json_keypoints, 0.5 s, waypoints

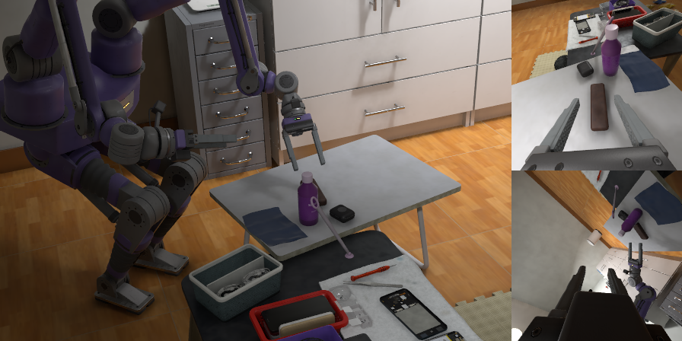R 464 -176 330, 55 79 -26, -76 35 -54, 42. L 500 188 92, 50 -52 -69, -76 -65 -5, 66. Camera 1264 -1478 1095, -43 76 -48, 89 46 -7
{"right": {"points": [398.0, -271.6, 361.1, 487.7, -187.3, 346.4, 440.4, -165.7, 312.8]}, "left": {"points": [440.3, 251.3, 174.4, 467.7, 160.2, 89.5, 532.7, 216.4, 93.8]}}

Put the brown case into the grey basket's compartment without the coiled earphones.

{"right": {"points": [399.1, -275.6, 350.6, 483.9, -187.1, 332.2, 437.1, -171.7, 294.6]}, "left": {"points": [450.6, 249.4, 131.0, 468.7, 160.2, 41.9, 534.8, 215.2, 41.7]}}
